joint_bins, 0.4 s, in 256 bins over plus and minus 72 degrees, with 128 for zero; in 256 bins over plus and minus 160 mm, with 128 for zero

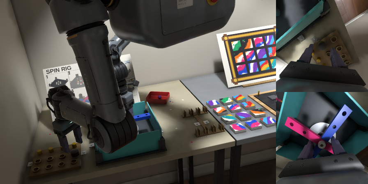R joints 68 2 -115 95 -66 -24 74, 287 27 85, 0 0 -100, -95 -32 0, 57. L joints -17 -1 3 108 -12 -91 29, 329 243 53, 0 0 -100, -34 94 0, 57. Torso joints 587. Base. Camera -540 500 645, 75 -51 -42, -60 -79 -11

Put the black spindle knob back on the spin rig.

125 127 126 123 131 127 124 130 129 130 126 119 129 136 129 126 128 128 128 128
